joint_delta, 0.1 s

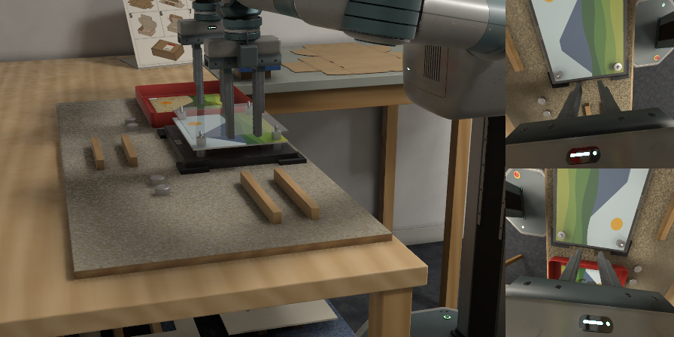R joints 109 33 -102 110 -75 83 -16, 555 -132 82, 0 0 -100, 100 1 0, 39. L joints 102 35 -93 110 101 -91 -15, 555 144 82, 0 0 -100, -100 0 0, 39. Torso joints 581. Base. Camera 882 1459 452, -24 -92 -31, -97 26 -1

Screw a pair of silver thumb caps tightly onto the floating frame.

R504496514455513525408500 L515496499455515488520500 T499 B500500500
